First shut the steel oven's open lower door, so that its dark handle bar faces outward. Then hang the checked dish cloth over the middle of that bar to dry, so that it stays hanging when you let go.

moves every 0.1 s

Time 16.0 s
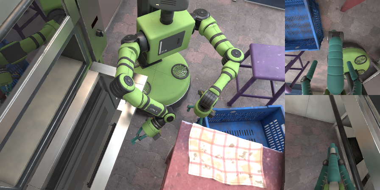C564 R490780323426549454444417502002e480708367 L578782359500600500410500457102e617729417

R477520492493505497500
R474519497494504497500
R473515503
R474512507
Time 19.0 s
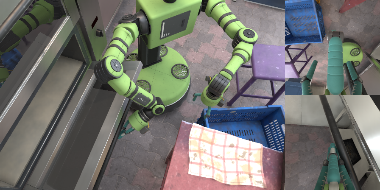C564 R475752324426549454441420509002e469676368 L578745358500600500410500457102e617693417

hold
hold
L500499501
hold
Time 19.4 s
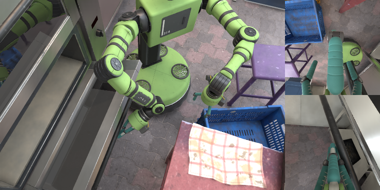C564 R475751325426549454441420509002e470674367 L578744359500600500410500457102e617691417

hold
hold
R494485504502502501500
R487474507505504501500
R478460510509507500500
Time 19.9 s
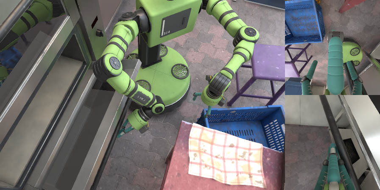C564 R474748325425550456441419508002e468672368 L578744358500600500410500457102e617691417

R471454513512509500500e471471520
R464451513514511500500e472470522
R460452513515511500500e473473523 L499498501
R457453512515512499500e471478524
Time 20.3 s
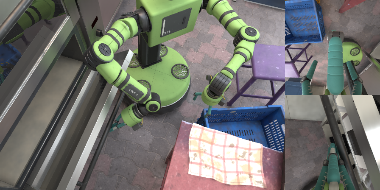C564 R466732328422555472441419503002e460662375 L578744359500600500410500457102e617690417

R456455510515511498500e475477525
R454457510515511498500e479479524
R453460509515510498500e484478523
R451462510514510497500e484484521
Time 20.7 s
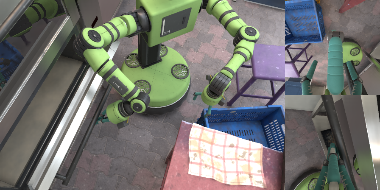C564 R453718331421561492439421497002e453655383 L578744359500600500410500457102e617690417

R450464511514510497500e488485519
R449467511514510497500e490488517
R450471511514510497500e493491513
R454476510513509497500e498491509
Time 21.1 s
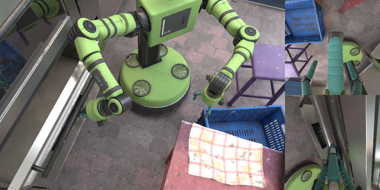C564 R436707335424564511435424492002e449650389 L578744359500600500410500457102e617691417

R460480510511508497500e499493506
R466485508509506498500
R472488507507505498500
R476490505506504499500
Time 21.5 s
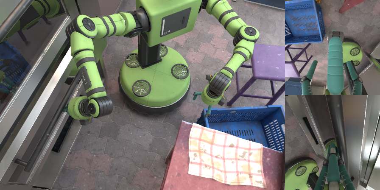C564 R424701338427564525432427489002e448649390 L578743359500600500410500457102e617690417

R481492504505504499500
R487496503
R494499502502501500500
R498500501
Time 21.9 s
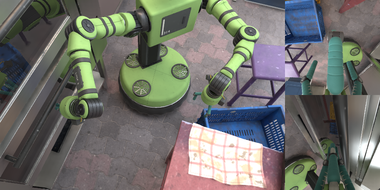C564 R419700339429564530431429488002e447650390 L578743359500600500410500457102e617690417

hold
hold
R515498494498502495540
R532496488495503489540
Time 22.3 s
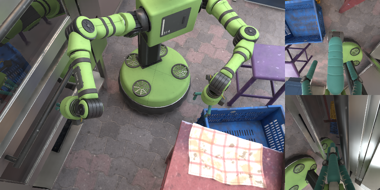C564 R421699339431566530429430489013e448650390 L577743359500600500410500457102e617690417

R550493482493505484540
R559493480492506481540
R565494479491506479540
R568496480490506479540
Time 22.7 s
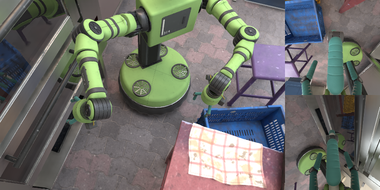C564 R441697332449582527415447500091e454649386 L578743359500600500410500457102e617690417

R570497482490506479524
R571497483490507479500
R571498484491507479500
R571499485491507479500
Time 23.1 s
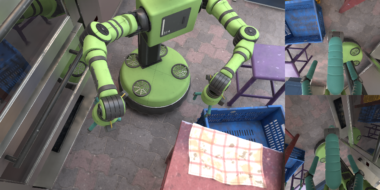C564 R465696326471594520406469512102e461649382 L578743359500600500410500457102e617690417

R571499485490506479500
R571498485490506479500
R572498485490507479500
R572498485490507478500e507505493
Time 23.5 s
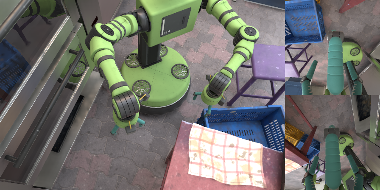C564 R489696321495599510402493521102e466649380 L578743359500600500410500457102e617690417

R572498485490507478500e504509492
R571498485490507478500e504509492
R571498485490507479500e504510492
R571497484490507479500e505510492
